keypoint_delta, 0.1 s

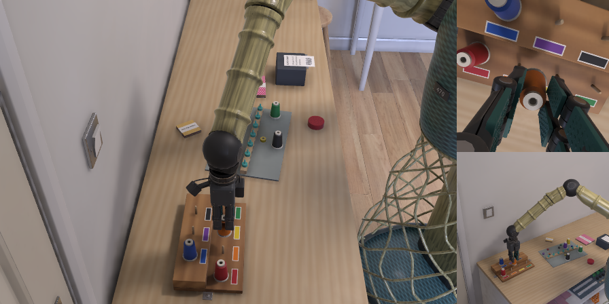R -9 955 824, 1 100 1, 6 -1 100, 26. Base. Camera 1080, 0 67 75, 100 0 0

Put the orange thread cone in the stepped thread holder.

R498516478499500504498501494 B500500500
